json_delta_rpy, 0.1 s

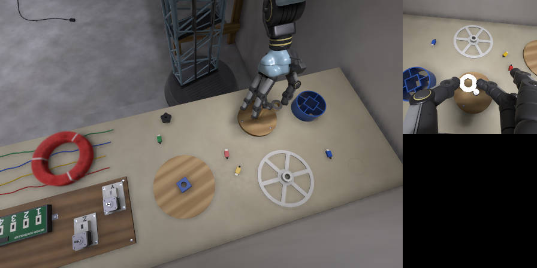R 622 -97 152, 56 -13 -82, -22 -97 0, 34, tips 0 -33 176, 30 96 176, 0 24 178, -30 105 172. Base. Camera 774 -499 726, -29 20 -94, 51 86 2

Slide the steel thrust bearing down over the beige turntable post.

{"arm": {"position": {"x": -4.5, "y": -3.5, "z": -1.2}, "rotation": {"roll": -0.2, "pitch": 0.3, "yaw": -0.3}, "grip": 0.13}}
